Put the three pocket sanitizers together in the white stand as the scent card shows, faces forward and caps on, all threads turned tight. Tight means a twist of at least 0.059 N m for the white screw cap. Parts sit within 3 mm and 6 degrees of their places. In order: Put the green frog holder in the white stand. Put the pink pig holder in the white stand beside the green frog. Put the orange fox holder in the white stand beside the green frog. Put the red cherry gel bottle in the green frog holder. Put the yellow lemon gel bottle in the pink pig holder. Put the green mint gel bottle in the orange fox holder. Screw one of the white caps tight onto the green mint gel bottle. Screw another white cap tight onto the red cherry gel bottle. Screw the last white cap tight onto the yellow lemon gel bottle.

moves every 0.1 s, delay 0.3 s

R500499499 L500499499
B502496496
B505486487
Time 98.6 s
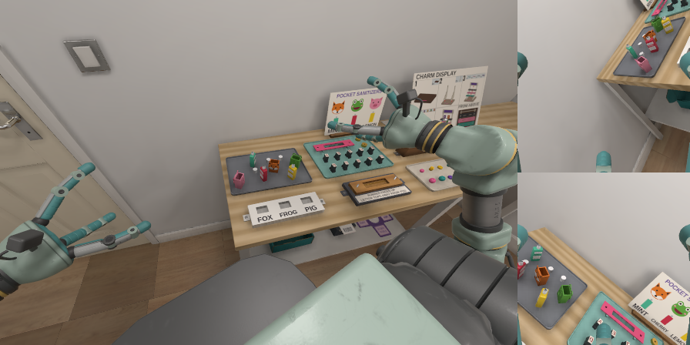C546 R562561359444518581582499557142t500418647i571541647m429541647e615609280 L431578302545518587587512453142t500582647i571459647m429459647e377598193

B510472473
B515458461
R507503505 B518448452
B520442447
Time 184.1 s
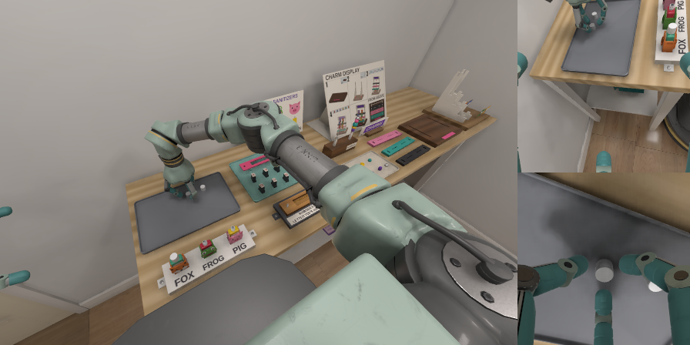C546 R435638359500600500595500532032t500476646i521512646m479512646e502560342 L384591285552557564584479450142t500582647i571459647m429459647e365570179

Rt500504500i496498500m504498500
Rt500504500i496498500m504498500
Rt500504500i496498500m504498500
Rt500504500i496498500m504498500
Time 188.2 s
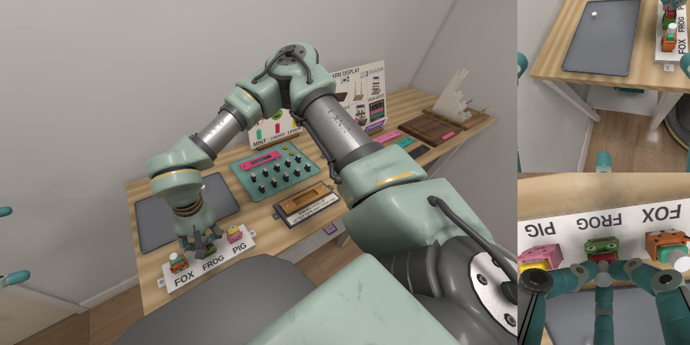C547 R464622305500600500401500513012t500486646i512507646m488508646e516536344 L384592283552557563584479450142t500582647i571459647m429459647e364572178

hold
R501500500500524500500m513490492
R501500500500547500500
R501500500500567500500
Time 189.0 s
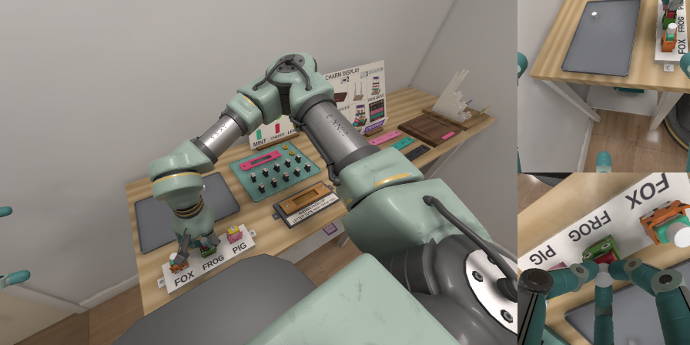C547 R463623305500600500427500568012t500486646i512507646m487507646e517541345 L384592284552557563584479450142t500582647i571459647m429459647e364572178

R501500500500574500500
R501500500500574500500
R501500500500574500500
R501500500500574500500i486492492
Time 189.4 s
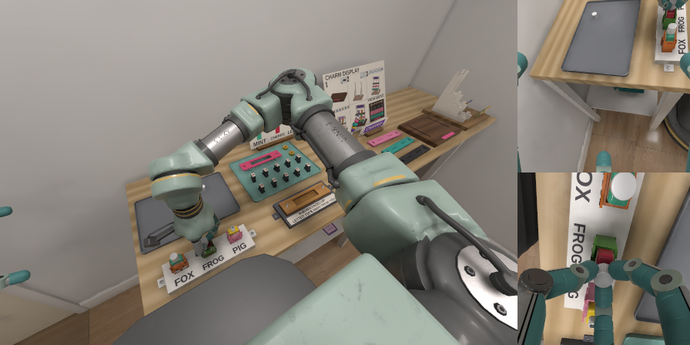C547 R463623305500600500503500600012t500486646i512507646m487507646e518549346 L384592284552557563584479450142t500582647i571459647m429459647e364572178

R501500500500574500500
R501500500500574500500
R501500500500574500500e503529499
R502500500500574500500
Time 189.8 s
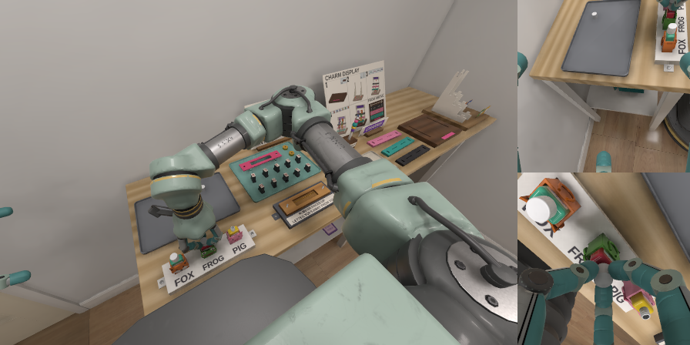C547 R463623305500600500578500563012t500486646i512507646m487507646e520557347 L384593283552557563584479450142t500582647i571459647m429459647e364572178

R502500500500574500500
R502500499501574500500
R501500499501574500500
R501500499500574500500e499530494
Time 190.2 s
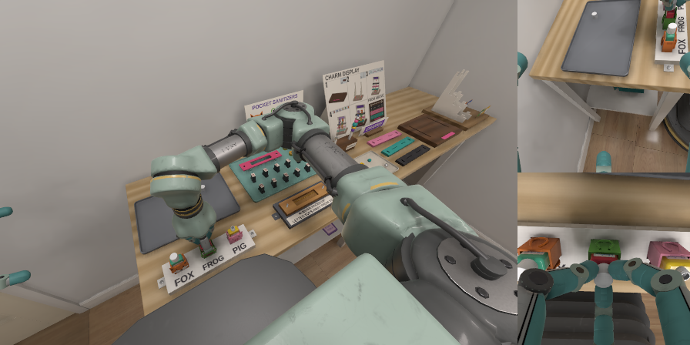C547 R463623305500600499598500482012t500486646i512507646m487507646e521566346 L384593284552557563584479450142t500582647i571459647m429459647e364572178

R501500499500574500500
R502500499500574500500
R502500499500573500500
R501500499500572500500e499519494
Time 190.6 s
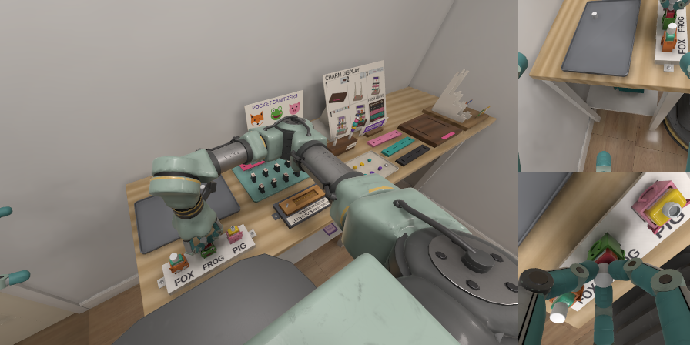C547 R464623305500600500551500414012t500486646i512506646m487507646e521575345 L384592283552557563584479450142t500582647i571459647m429459647e364572178

R501500499500571500500e499511496
R501500499500571500500e499504498
R501500499500569500500e500501500
R501500499500552500500
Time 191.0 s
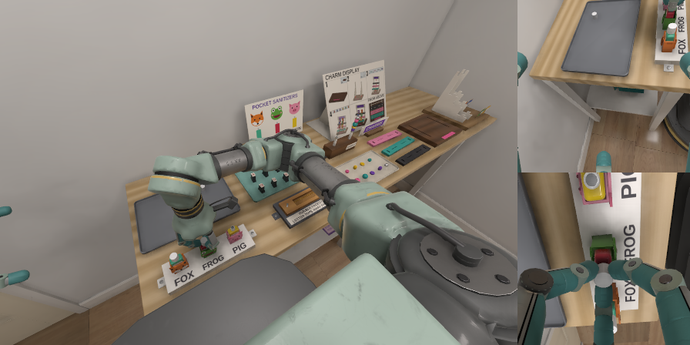C547 R464623305500600500470500405012t500486646i512506646m487507646e520581343 L384592284552557563584479450142t500582647i571459647m429459647e364571178

R501500500500530500500
hold
hold
hold
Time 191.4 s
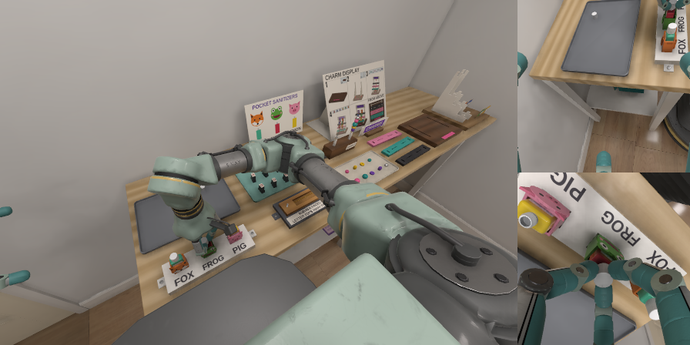C547 R464623305500600500419500442012t500486646i512506646m487507646e520582343 L384592284552557563584479450142t500582647i571459647m429459647e364572178

R502500499500498500500t500510495i488494494m512492493
R501500499500492500500t500504498i495497498m505497498e502491504
R501499500500473500500t500499500i501500500m499500500e502475508
R501499500500452500500t500498500i502501500m498501500
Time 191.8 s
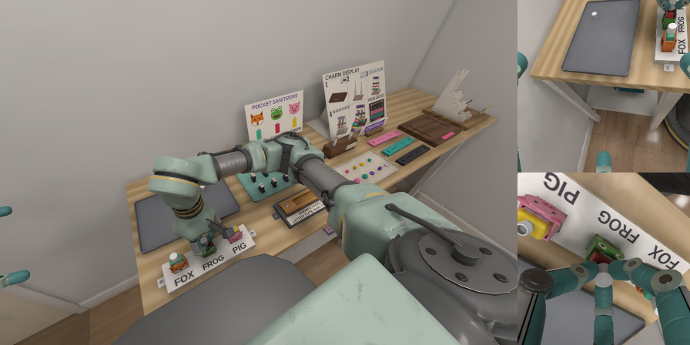C547 R464623305500600500417500444012t500486646i512507646m487507646e520582343 L384592284552557563584479450142t500582647i571459647m429459647e364572178

R501499500500437500500t500497500i503501500m498502500
R501498499500431500500t500497500i503502500m497502500
R501497500500430501500
R501497500500430501500t500498500i502502500
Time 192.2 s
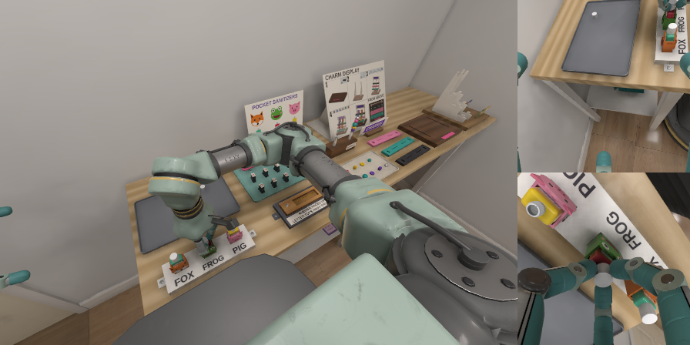C547 R464623305500600500448500414017t500483646i514508646m485508646e520573345 L384592284552557563584479450142t500582647i571459647m429459647e364572178

R502498500500430500500t500498500i502501500
R502498499500430500500i502501500m499501500
R501498499500430500500
R501498499500430500500
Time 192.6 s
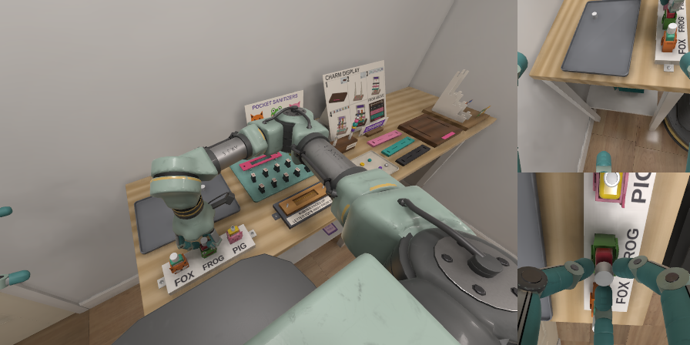C547 R464623305500600500527500404023t500481646i516509646m483510646e520564346 L384592283552557563584479450142t500582647i571459647m429459647e364572178

R501499500500429500500
R502499500500429500500
R501499500500430500500
R501498499500430500500
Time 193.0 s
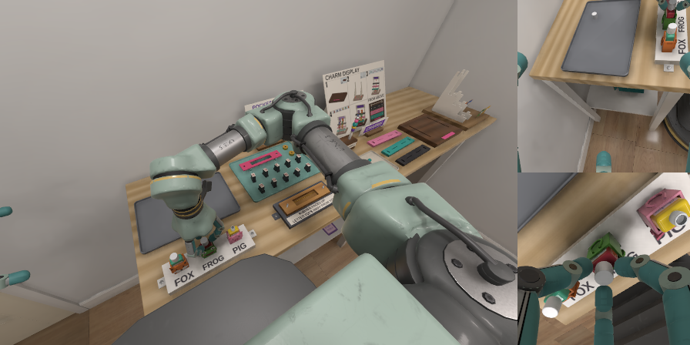C547 R464623305500600500589500454025t500480646i518510646m482510646e519555347 L384592283552557563584479450142t500582647i571459647m429459647e364572178

R501498499500430500500
R502498500500430500500
R502499500500430500500
R502499500500430500500
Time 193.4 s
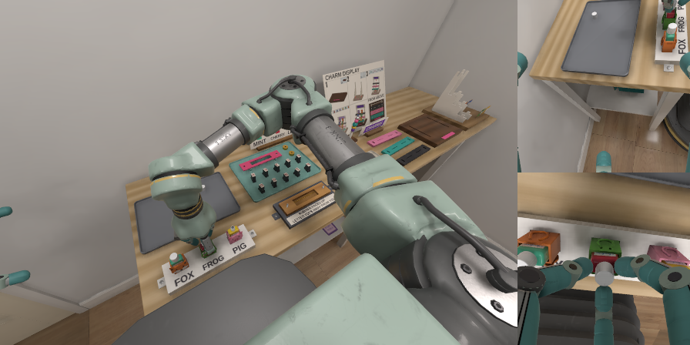C547 R463623305500600500594500533025t500480646i518510646m482510646e518548346 L384592283552557563584479450142t500582647i571459647m429459647e364572178

R501499499500429500500
R501499499500433500500
R501499500500452500500
hold
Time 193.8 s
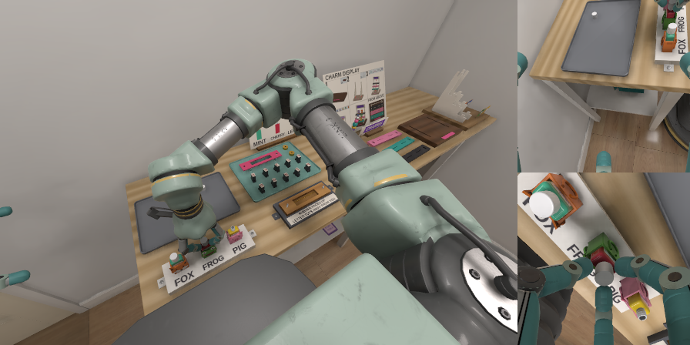C547 R464623305500600500540500592025t500480646i518510646m482510646e517541345 L384592283552557563584479450142t500582647i571459647m429459647e364572178

hold
hold
hold
Rt500503501i497499501m503498501
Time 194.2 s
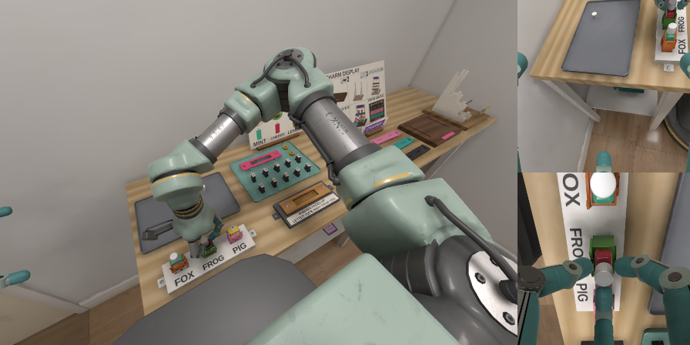C545 R465623308500600500498500600025t500480646i518510646m482510646e517537347 L386592285552557564584479451142t500582647i571459647m429459647e367571179

R501499499500501500500t500504501i497498501
R501499499500504500500t500504500i496498500m504498500
R501499499500510501500t500506500i495497500m505497500
R502500499500528501500t500506500i495497500m505497500
R502500500500548501500t500503500i495497500m501500500
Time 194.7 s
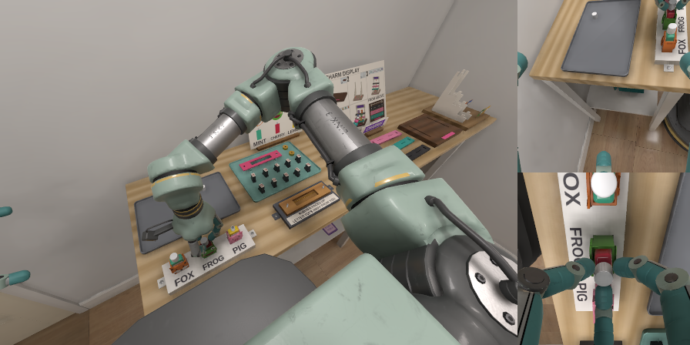C547 R463623305500600500502500600018t500483647i515508647m485509647e516538344 L384592283552557563584479450142t500582647i571459647m429459647e364572178

R502501500499563500500t500503498i495497497m505497497
R502501500499569500500t500508495i488494493m511493493
R501501500500570500500t500512493i483492489m517489489
R501500499500570500500t500513493m516489490
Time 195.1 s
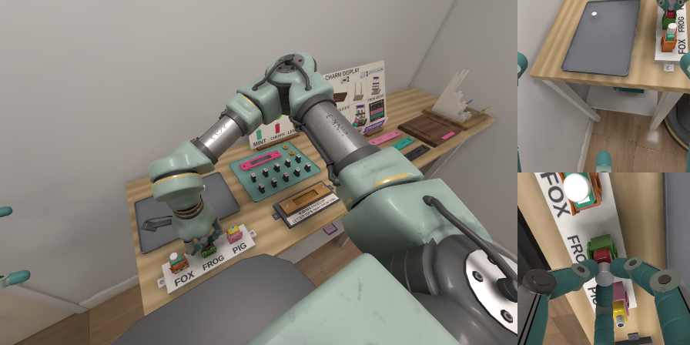C547 R464623305500600500544500590015t500485647i513507648m486509647e517541345 L384592283552557563584479450142t500582647i571459647m429459647e364572178

R501500499500569500500
R502499499500570500500
R502499500500570500500
R501500500500570500500m515488491
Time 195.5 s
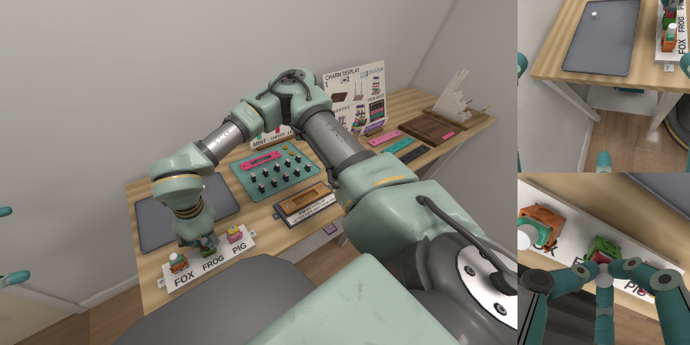C547 R463623305500600500598500521012t500487646i513506646m488508646e518548346 L384592283552557563584479450142t500582647i571459647m429459647e364572178

R501500500500570500500
R501499499500570500500
R502499499500570500500i483494490
R501500499500569500500
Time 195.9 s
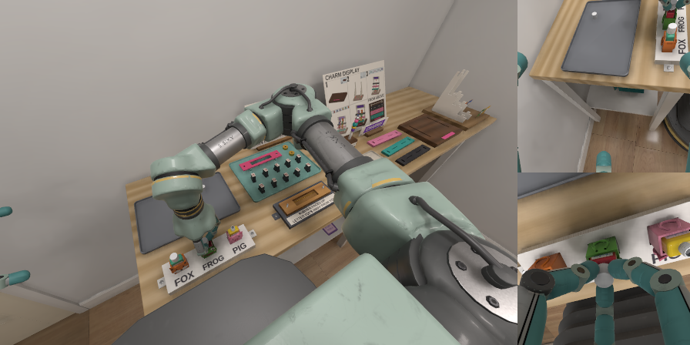C547 R464623305500600500582500443012t500487646i513506646m488508646e520556347 L384592283552557563584479450142t500582647i571459647m429459647e364572178

R501500499500569500500
R501500499500570500500
R501499499500570500500
R501499499500570500500
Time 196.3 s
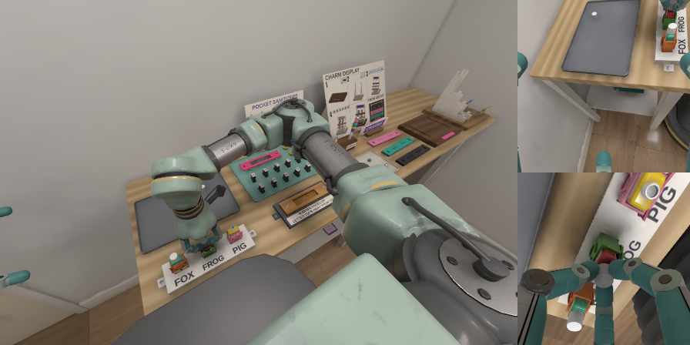C547 R464623305500600500516500401012t500487646i512506646m488508647e520564347 L384592283552557563584479450142t500582647i571459647m429459647e364572178

R501500499500569500500
R501500500500566500500
R502500500500547500500
R502499500500526500500
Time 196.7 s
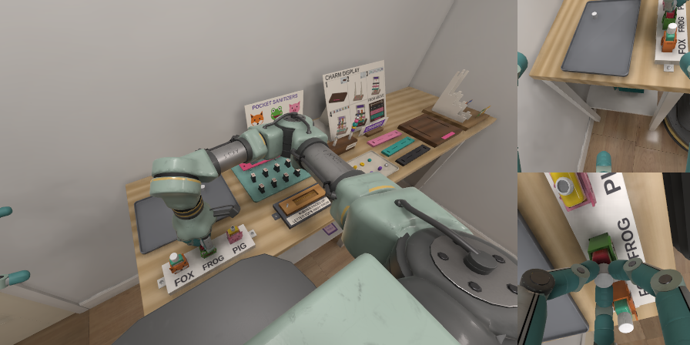C547 R463624305500600500439500421012t500487646i512507646m488508647e521572345 L384592283552557563584479450142t500582647i571459647m429459647e364572178

hold
R501499499
hold
Ri484494491m515488490
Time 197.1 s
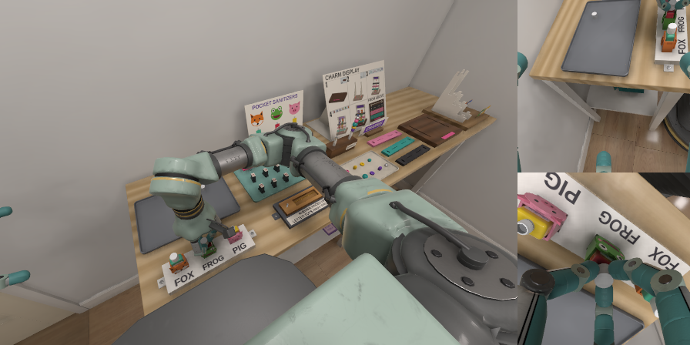C547 R464624305500600500417500444012t500487646i512507646m488508647e521576344 L384592284552557563584479450142t500582647i571459647m429459647e364572178

R501499500500498500500t500506497i492497496m508494495
R501499500500497500500t500501500i500499500m501500500
R501499500500484500500t500499500i501501500m499501500
R501499499500463501500t500497500i502501500m498501500
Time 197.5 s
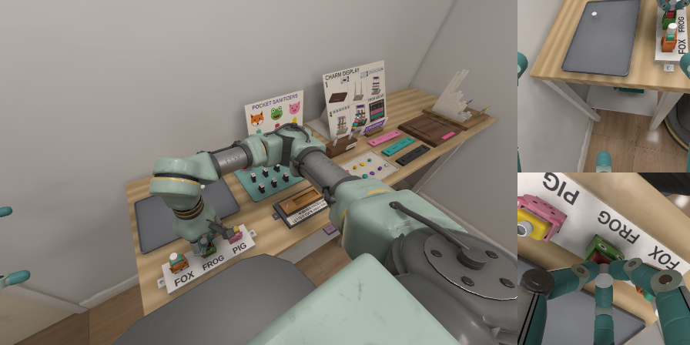C547 R464624305500600500417500444012t500486646i512507646m487508647e521576344 L384592283552557563584479450142t500582647i571459647m429459647e364572178

R501499500500444500500t500496500i503502500m497502500
R501498499500434500500t500495500i504503500m496502500
R501497500500431500500t500496500
R502497500500430500500e500476504
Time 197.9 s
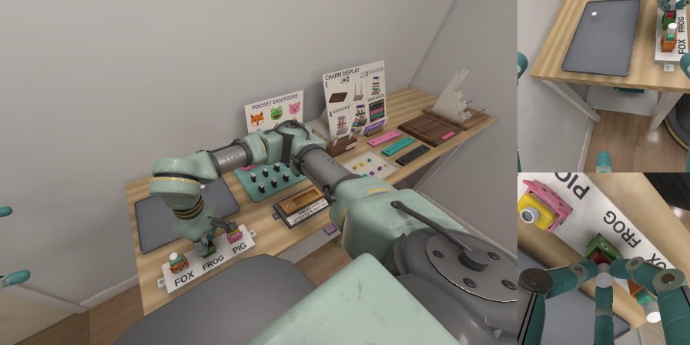C547 R463624305500600500449500414019t500482647i515508646m485509647e521573345 L384592284552557563584479450142t500582647i571459647m429459647e364572178

R502498500500430500500
R502499500500430500500
R502499499500430500500
R501499499500429501500
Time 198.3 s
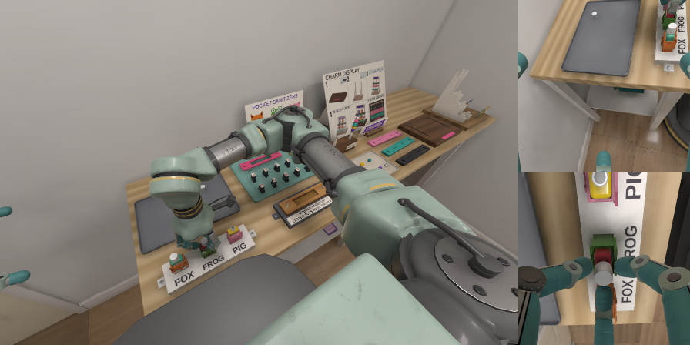C547 R464623305500600500517500401026t500479647i518510646m482511647e520564346 L384592283552557563584479450142t500582647i571459647m429459647e364572178

R501498499500429501500
R501498500500430500500
R501498500500430500500
R501499500500430500500
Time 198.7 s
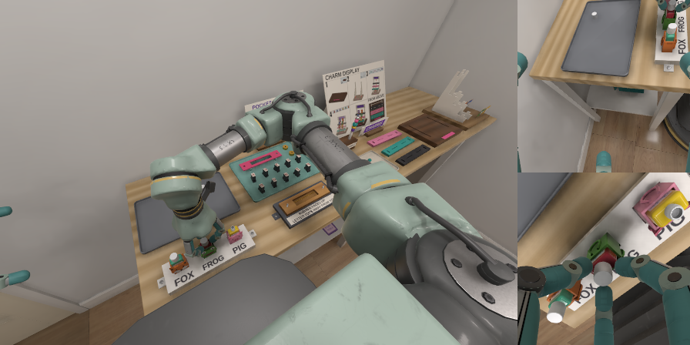C547 R464623305500600500584500445026t500479647i518510647m482511647e520556347 L384592283552557563584479450142t500582647i571459647m429459647e364572178

R502499500500430500500
R502499500500430500500
R502499499500430500500
R501499499500429500500
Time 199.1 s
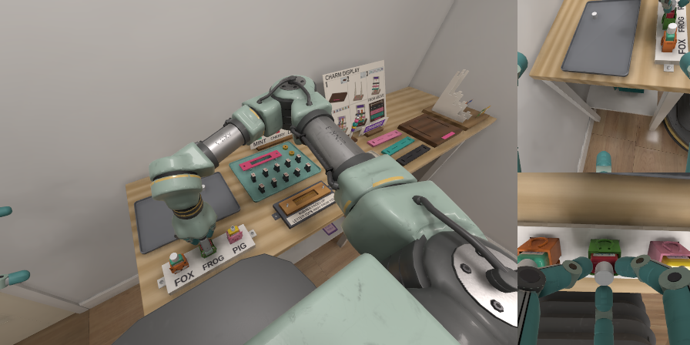C547 R464623305500600500594500533026t500479647i518511647m482511647e518548346 L384592283552557563584479450142t500582647i571459647m429459647e364572178

R501499499500429500500
R501498500500429500500
R501498500500442500500
R502499500500464501500
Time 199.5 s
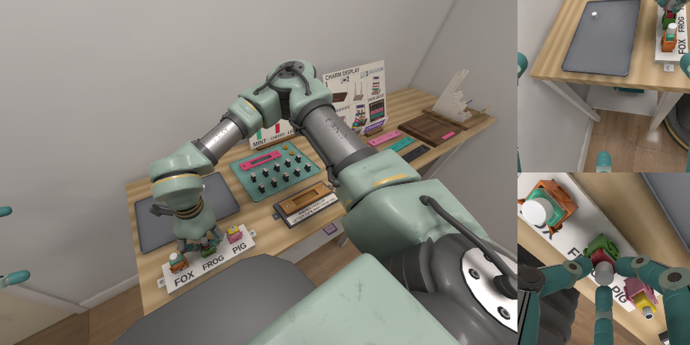C547 R464623305500600500549500587026t500479647i518511647m482511647e516541345 L384592283552557563584479450142t500582647i571459647m429459647e364572178

hold
hold
R501499500500499500500
hold
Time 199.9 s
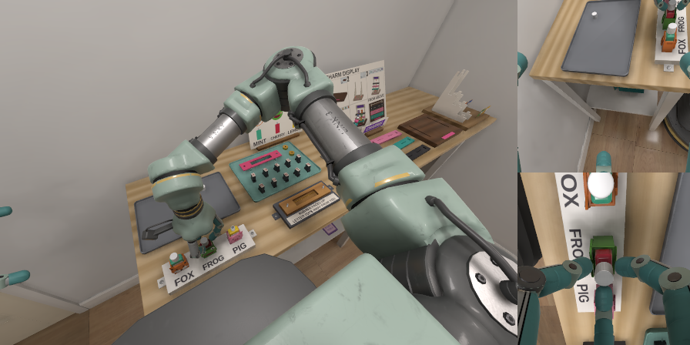C545 R465623308499600500498500600026t500479647i518511647m482511647e517537347 L386592285552557564584479451142t500582647i571459647m429459647e367571179

hold
R501498499500501500500t500504500i497498500m504497500
R501499499500502500500t500505500i496497500m505497500
R501499499500505500500t500505500
